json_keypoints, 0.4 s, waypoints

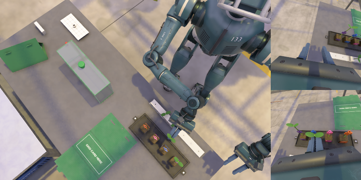R 618 43 148, 80 -3 -61, -2 -100 2, 4. L 594 329 167, 68 -20 -70, -28 -96 1, 42. Base. Camera 778 -52 1160, -25 -16 -95, -53 85 0
{"right": {"points": [523.0, 46.7, 221.1, 618.7, 55.2, 148.2, 618.3, 31.6, 148.7]}, "left": {"points": [512.3, 353.1, 251.7, 585.6, 299.0, 167.7, 602.8, 358.3, 167.2]}, "base": [0.0, 0.0, 0.000]}

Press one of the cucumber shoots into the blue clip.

{"right": {"points": [542.7, 50.0, 221.3, 637.9, 61.3, 148.0, 637.7, 34.7, 148.4]}, "left": {"points": [512.3, 353.2, 251.4, 585.5, 299.0, 167.4, 602.8, 358.3, 166.9]}, "base": [0.0, 0.1, 0.000]}
